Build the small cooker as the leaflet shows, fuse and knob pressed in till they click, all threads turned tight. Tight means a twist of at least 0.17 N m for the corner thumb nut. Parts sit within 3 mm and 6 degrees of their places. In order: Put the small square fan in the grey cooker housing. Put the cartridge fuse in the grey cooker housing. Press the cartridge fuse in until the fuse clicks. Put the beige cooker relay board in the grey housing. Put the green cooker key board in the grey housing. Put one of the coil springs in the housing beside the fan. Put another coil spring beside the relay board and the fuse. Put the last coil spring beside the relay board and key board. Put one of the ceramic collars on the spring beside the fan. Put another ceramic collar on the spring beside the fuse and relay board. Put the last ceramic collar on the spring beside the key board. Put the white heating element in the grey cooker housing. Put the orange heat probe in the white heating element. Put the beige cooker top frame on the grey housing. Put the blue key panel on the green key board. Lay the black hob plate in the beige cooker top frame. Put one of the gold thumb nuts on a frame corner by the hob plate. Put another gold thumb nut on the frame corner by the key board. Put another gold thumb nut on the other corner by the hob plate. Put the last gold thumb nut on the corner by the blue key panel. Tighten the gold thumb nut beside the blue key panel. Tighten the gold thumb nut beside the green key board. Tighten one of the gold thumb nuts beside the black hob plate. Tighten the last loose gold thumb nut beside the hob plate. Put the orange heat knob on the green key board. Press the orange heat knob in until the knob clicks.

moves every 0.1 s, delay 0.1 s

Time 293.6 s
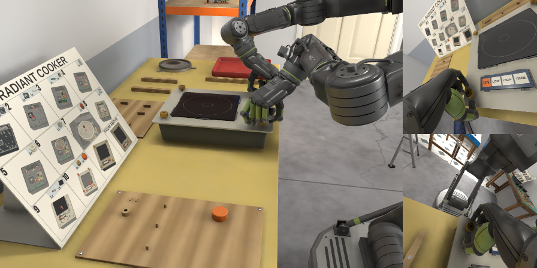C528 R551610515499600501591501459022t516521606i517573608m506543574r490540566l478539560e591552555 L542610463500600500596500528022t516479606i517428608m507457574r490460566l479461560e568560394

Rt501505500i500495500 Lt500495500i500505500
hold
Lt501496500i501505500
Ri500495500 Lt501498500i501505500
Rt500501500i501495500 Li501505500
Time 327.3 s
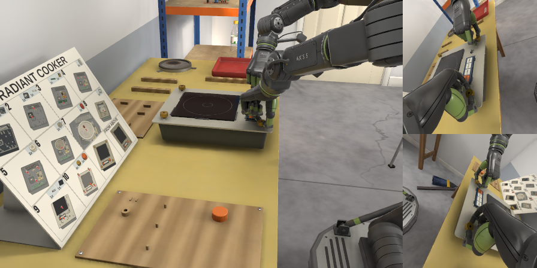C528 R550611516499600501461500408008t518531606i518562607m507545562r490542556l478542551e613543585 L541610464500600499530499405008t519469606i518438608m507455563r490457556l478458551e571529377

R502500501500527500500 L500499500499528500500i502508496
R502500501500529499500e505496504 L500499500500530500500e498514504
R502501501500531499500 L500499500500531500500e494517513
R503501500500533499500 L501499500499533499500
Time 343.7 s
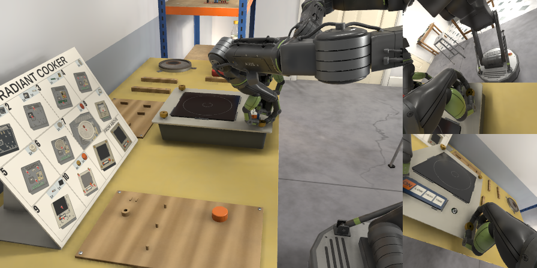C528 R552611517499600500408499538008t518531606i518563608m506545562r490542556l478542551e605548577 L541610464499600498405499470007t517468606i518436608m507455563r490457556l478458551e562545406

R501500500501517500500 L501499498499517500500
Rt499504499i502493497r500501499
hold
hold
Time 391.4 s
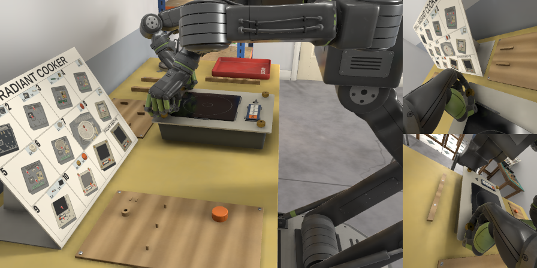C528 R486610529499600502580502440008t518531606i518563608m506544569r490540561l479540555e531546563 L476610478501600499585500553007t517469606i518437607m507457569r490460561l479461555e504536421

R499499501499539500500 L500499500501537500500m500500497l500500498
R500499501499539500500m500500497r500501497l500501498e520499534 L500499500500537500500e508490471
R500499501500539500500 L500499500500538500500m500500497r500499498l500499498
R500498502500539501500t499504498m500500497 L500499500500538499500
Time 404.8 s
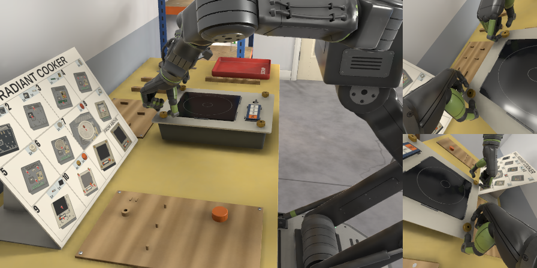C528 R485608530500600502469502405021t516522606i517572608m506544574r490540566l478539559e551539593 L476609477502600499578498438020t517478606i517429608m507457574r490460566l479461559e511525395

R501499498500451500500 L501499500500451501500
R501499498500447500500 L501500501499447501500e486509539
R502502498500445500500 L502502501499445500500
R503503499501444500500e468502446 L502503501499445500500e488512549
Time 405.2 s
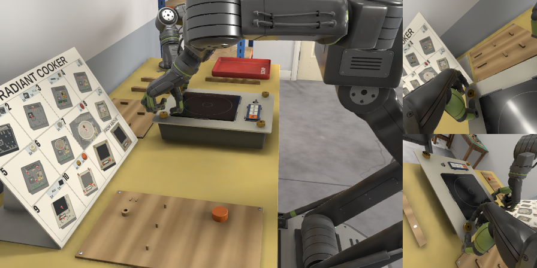C528 R485608529500600501541501409021t516522606i517572608m506544574r490540566l478539559e540545580 L475608478501600500600499506020t517478606i517429608m507457574r490460566l479461559e507530405

R503505499502444500500 L503504500499445500500
R502503500502452500500 L503503500499452500500
R503502500501472500500 L503502500499472500500
L502500500499491500500
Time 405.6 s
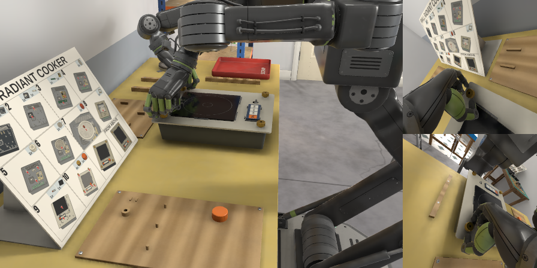C528 R486610529500600501591501459021t516522606i517572608m506544574r490540566l478539559e530546560 L476610478501600500570499571020t517478606i517429608m507457574r490460566l479461559e504537423

R502498501501498500500
L501499500500500500500
R500499500
hold
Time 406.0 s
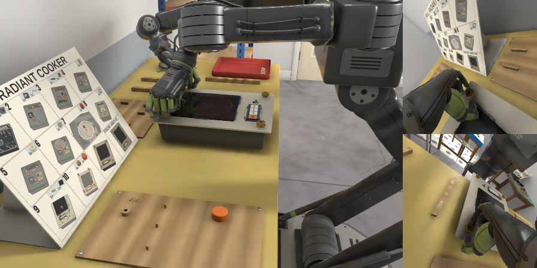C528 R486610529500600501593501463021t516522606i517572608m506544574r490540566l478539559e529546558 L476610478501600499568500574020t517478606i517429608m507457574r490460566l479461559e504538425

hold
Rt501505500i501495500 Lt501495500i501505500
hold
Ri500495500 Li501505500
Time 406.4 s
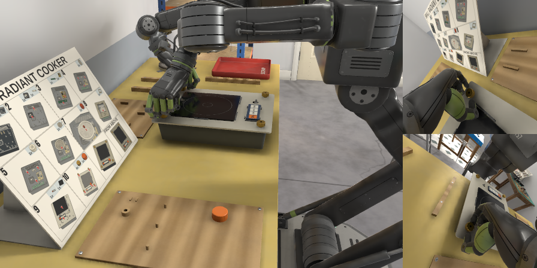C528 R486610529500600501593501463017t517524606i517569608m506544574r490540566l478539559e529546558 L476610478501600499568500573017t517476607i517431608m507457574r490460566l479461559e504538425

Ri500495500 Lt500498500i500505500
Rt500501500i500495500 Lt500498500i500505500
Rt500502500i501495500 Lt500498500i500505500
Rt500503500i500501500 Lt500497500i500500499
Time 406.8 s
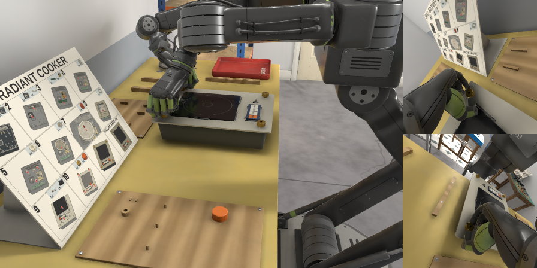C528 R486610529500600501593501463011t517527606i518564608m506544574r490540566l478539559e529546558 L476610478501600499568500573011t517472607i518437608m507457574r490460566l479461559e504538425

Rt500504500i500501500 Lt500496500i500499500
Rt500504500 Lt500496500
Rt500504500 Lt500500499i500502499
Lt501499498i501505498m500500499r500500499l500499499
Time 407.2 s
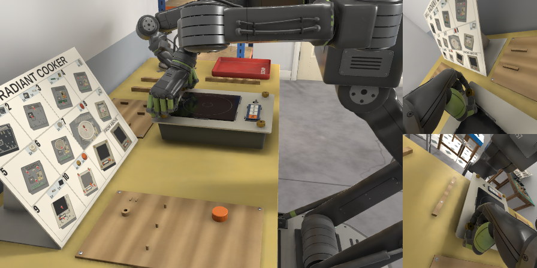C528 R486610529500600501593501463008t517532607i518565608m506544574r490540566l478539559e529546558 L476610478501600499568500573008t517469607i518436608m507457574r490460566l479461559e504538425

Rt500499499i500498499 Lt501497498i502507497m500500497r500500497l501500497
Rt501501498i501495498m500500498r500501498l501500498 Lt500495498i501507497
Rt501504497i501493497m500500497r500500497 Lt500495498i501507497m500500497r500500497l501499497
R502499500500503501500m500500497l501501497 L501499501500502500500m500500497r500500497l501499497
R501499500500510501500t500505498i501494498m500500497r500500497 L501499500500509500500t501495498m500500497e500495495
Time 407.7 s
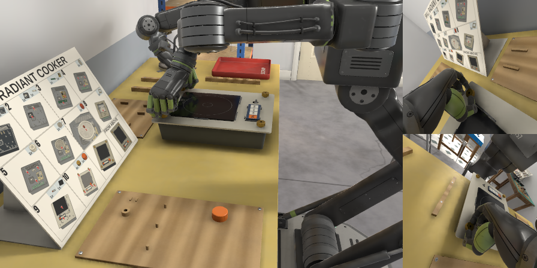C528 R486610529500600501593501463007t518532606i518563607m506544572r490540564l479539558e529546558 L476610477501600500568500573007t517469606i518438608m507457571r490460563l479461556e504538425

R501499500500518500500m500500497r500500497l501500498e504499512 L501499500500518500500m500500497r500500497l500500498
R501499500500527500500m500500497l500500498 L500499500500528500500t500495498m500500497r500499497l500500498
R500500500500535500500m500500497r500500497l500500498 L500499500500535500500e503490473
R500500501499538500500 L500499500501537500500m500500497r500499498l500499498
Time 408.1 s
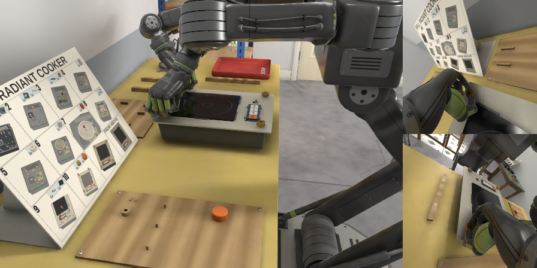C528 R486610529499600502580502440007t517532606i518563608m506544569r491540561l479539555e531546564 L476610477501600499584500554007t518469606i518438608m507457567r490460559l479460553e504535420

R500500501499538501500t501506498m500500497r500500497l500501498 L500500500501538499500
R500500501500538501500e520498534 L500500500500538499500e507492470
R500500501500538500500m500500497r499501498l500501498 L500500500500538500500m500499498r499499499l500499499
R500500501499538500500 L501500501501537500500e509493473
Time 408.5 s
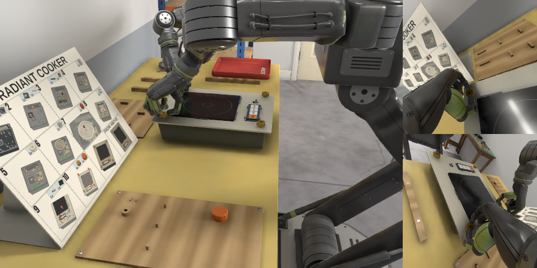C528 R486610530499600502536502407007t518532606i518563607m506544565r491540558l479540553e540546579 L476610477501600500600499501007t518469606i518438608m507457564r490459557l479459552e506531407

R500500501499538500500 L501500501501538500500
R500500501500538501500m500501499r500501499l500501499e519489522 L501500501500538500500m500499500r500499499
R500500501500536501500 L501500500500536500500
R500500501500533500500 L501500500501532499500
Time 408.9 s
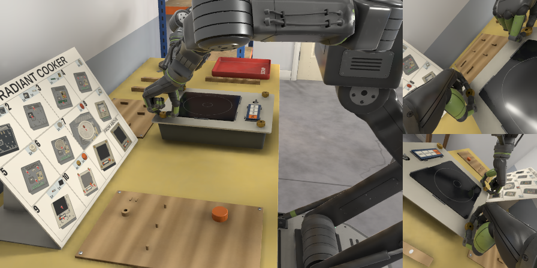C528 R485610530500600502480502402007t518531606i518563607m506544563r490541557l478541552e549543591 L475610478501600499585499447007t518469606i518438608m507455563r490458556l478458551e510528397

R500500501500529500500r500502499e506481507 L502500501501529499500e500476509
R500500501500526500500e502475502 L501499500500526500500e499482510
R500500501500523500500e498472497 L500499500500522501500
R501500501500520500500 L500499500501519501500
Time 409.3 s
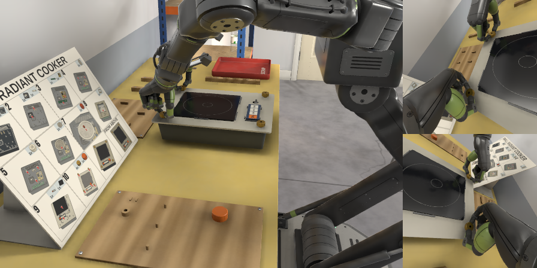C528 R486610530500600501440501420007t518531606i518563607m506545563r490543556l478542551e552534594 L475611478501600499554499416008t518469606i518437608m507455563r490458556l478458551e511521398

R501500501501519500500 L500499501500519500500e501529487
R501500501501521500500 L501500501500521500500e501539487
R501501500500524500500e498498498 L501500500500525500500e501541492
R501501500500527500500 L501500500500528500500
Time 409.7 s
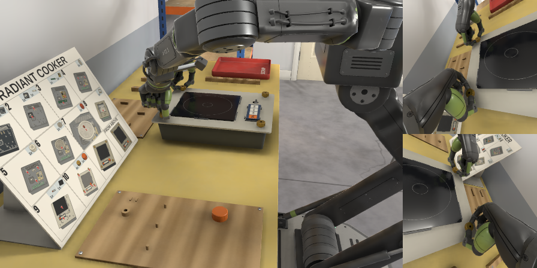C528 R486610530500600502419501441007t518532606i518563608m506545563r490543556l478542551e552527593 L475611478501600500527500404008t518469606i518438608m507455563r490458556l478458551e511531393

R501501501500532500500 L501500500500531500500
R501501501500536500500 L501500501500535501500
R501501501500538500500 L501500501501538501500e491514526
R501501500501539500500 L501500500501539500500
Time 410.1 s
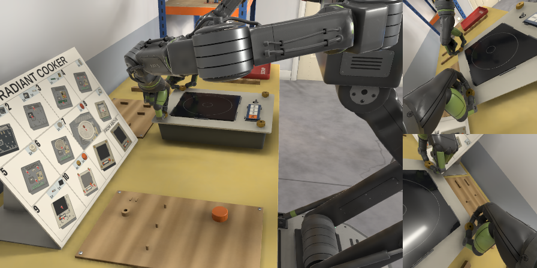C528 R486610530500600501402500483007t518531606i518563607m506545563r490543556l478542551e550532592 L475611478501600500482500402008t518469606i518438608m507455563r490458556l478458551e510542397

R501501500501539500500 L502500500500538500500
R501501500501539500500 L502500500500538501500
R501501500500539500500e479508473 L502499500500538501500e491501542
R501501500500539500500 L501499500499538500500
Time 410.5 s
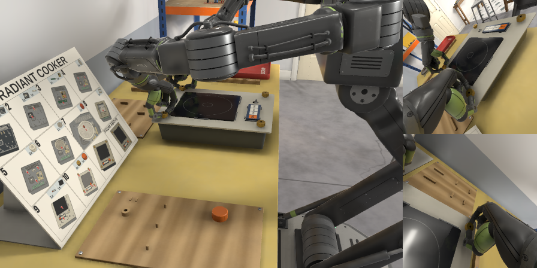C528 R486610530500600501408499538007t517531606i518562607m506545563r490543556l478542551e543536585 L475611478501600501432501427008t518469606i518438608m507455563r490458556l478458551e506546411

R501501500501539500500 L501499499499538500500
R501501500501538499500 L501499499500538501500e499497542
R501501500501528499500 L501499499500527501500
L501499499500512500500
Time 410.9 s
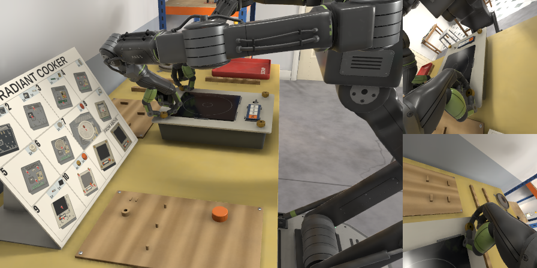C528 R487610530499600501442499582007t517531606i518562607m506545563r490543556l478542551e535540574 L476611479501600501403502474008t518469606i518438608m507455563r490458556l478458551e504546429

R500501501500503499500
hold
Rt502505498i501496498 Lt500496499r500499500
Rt501502499i500498499 Lt500498499i501503498
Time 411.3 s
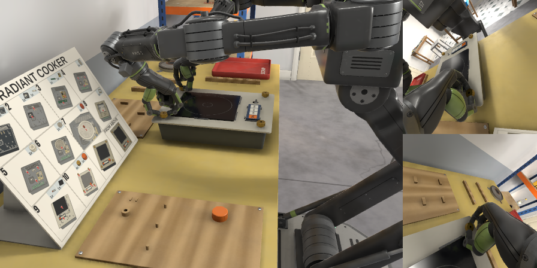C528 R487610530499600501451498587007t517531606i518562607m506545563r490543556l478542551e534542571 L476611479502600501401502485008t518469606i518438608m507455563r490458556l478458551e505546433

R500501501500500499500t500499500i500501500 L500499499500499501500t500501500i500499500r500501500
R500500501500495499500t500497500i500503500 L500498499500493501500t500503500i500497500r500501500
R500498501500487499500t500495500i500505500e504494508 L501497499500485500500t500505500i499495500
R500496502500472499500t500491501i499508500m500499504r500499502l500499501 L501496499500472500500t499509501i499492499m500501504r500501502l500501501
R501495501500456499500t500491501m500500506r500498506l500499503e519484531 L501495500500457500500t499506500m500502507r500501506l501502505e502496453
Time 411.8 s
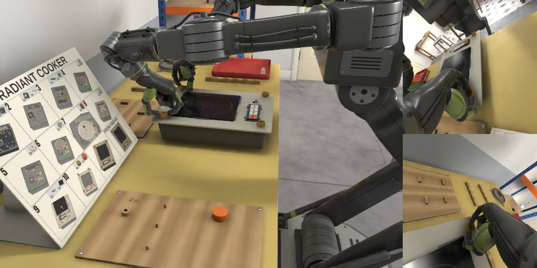C528 R486610530500600501443499582012t517528606i518565607m506545563r490543556l478542551e535540573 L475610478501600500403501474012t518472606i518434608m507455563r490458556l478458551e504545429

R502495501500447499500t500496500m500500506r500498504l500499505e525484538 L501495499500448500500m500502508r500501506l500501504e506494443
R501494500499445499500m500500506r500497504l500499504e529487537 L501495499500445500500i500499500m499500506r500501503l500501503e511492442
R500496500499446499500m500499505r500498504e529489532 L501496499500445500500m499500504r500500502l500500502e513489449
R499498500499447500500t500501500m500499504l500500502e523486523 L500497500501446500500r500500503e512484459
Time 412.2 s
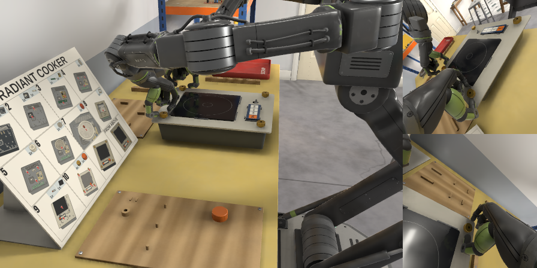C528 R486609530501600502403500525022t517521606i517571607m506544570r490541561l478540555e545534587 L475609478501600499443500418020t517478606i517428607m507457571r490460562l478460555e506543407

R499498500499454500500e515482513 L500498500501454500500m500500502l500500502
R499497500499466501500r500501503l501499503 L501499499501466500500l500500502
R499498500499474500500 L501499499501473501500r500500502
R500499500500476500500l501500501e498486496 L501499500500476501500l500500502e501472502
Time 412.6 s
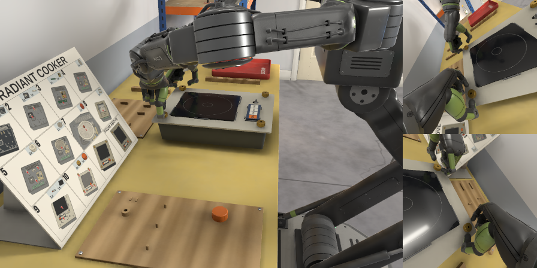C528 R486608530500600502408501460020t517522606i517571607m506543574r490539564l478540558e552528593 L475609478501600499506499400020t517478606i517428607m506457574r490460565l478460557e511535394

R499498500500476501500l500500501 L501498500500476500500
R499498500500477500500e500507501 L501498499500477500500l501500501
R500499499500479500500e502524506 L502499500500479499500l501501501e500479509
R502499499500479500500 L502499500500479499500e500495502
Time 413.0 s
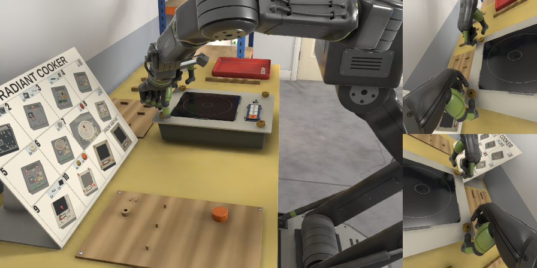C528 R485608530500600502428501431020t517522606i517571607m506543574r490540566l478539559e552526593 L475609478501600500540499408020t517478606i517428607m506457574r490460566l478460559e511522396

R501499500500478500500e501527503 L502499500500479500500e500511495
R501499499500477500500 L502500499500478500500
R501499498500470500500 L501500499499470500500
R501498498500462500500 L501499499499461500500
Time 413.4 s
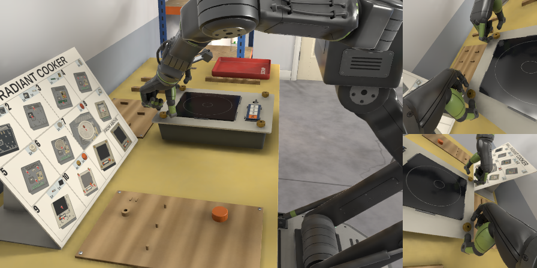C528 R485608530500600502453502412020t517522606i517571607m506543574r490540566l478539560e552537594 L476609478501600500566499425020t517478606i517428607m506457574r490460566l479461560e511524395

R501499498500455500500e477515475 L501498500500455501500
R501499498500449500500 L501498500500450501500
R502500498500446500500 L501500501499446501500e486508540
R503503499501445500500e466505450 L502503500499445500500
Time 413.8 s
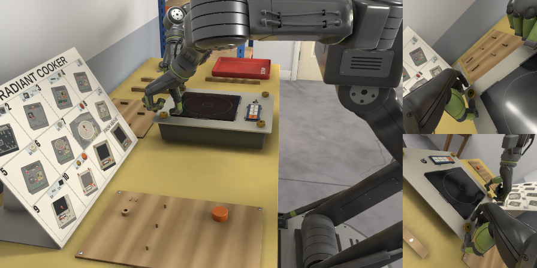C528 R485608530499600501516501401020t517522606i517571607m506543574r490540566l478539560e543543584 L475608477501600500598499480020t517478606i517428607m506457574r490460566l479461560e508530401

R502503499501444500500 L502503501499445500500
R502503499501444500500 L502504501499445500500
R503504499502455500500 L503504500499455500500e496514537
R502501500502477500500e492498477 L503501500499476500500e500506520
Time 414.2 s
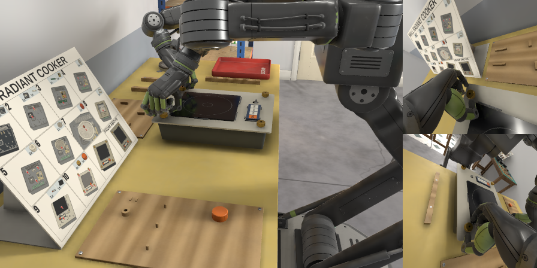C528 R486610529499600500583500444020t517522606i517571607m506543574r490540566l478539560e531546563 L476610478501600500582499558020t517478606i517428607m506457574r490460566l479461560e504536420

R502499501502493500500
hold
hold
hold
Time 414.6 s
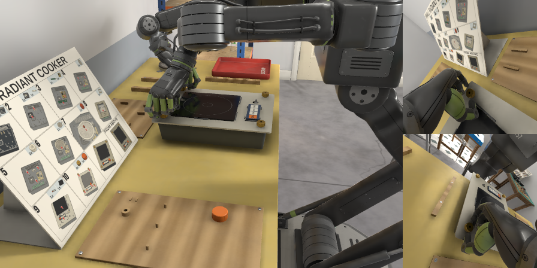C528 R486610529500600501593501463020t517522606i517571607m506543574r490540566l478539560e529545558 L476610478501600499568500574020t517478606i517428607m506457574r490460566l479461560e504537425

Rt501505500i500496500 Lt501495500i501504500
Ri500495500
Li500505500
Rt500502500i500495500 Li500504500
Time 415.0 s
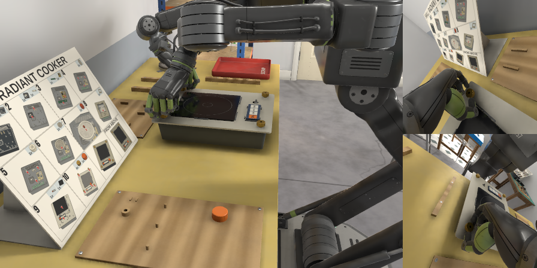C528 R486610529500600502593501462014t517526606i517568607m506543574r490540566l478539560e529545558 L476610478501600499568500573015t517474606i518432607m506457574r490460566l479461560e504537425

Ri501495500 Lt500499500i500504500
Rt500502500 Lt500499500i501505500
Rt500503500i500495500 Lt500497500
Rt500504500i500501500 Lt500497500i500505500
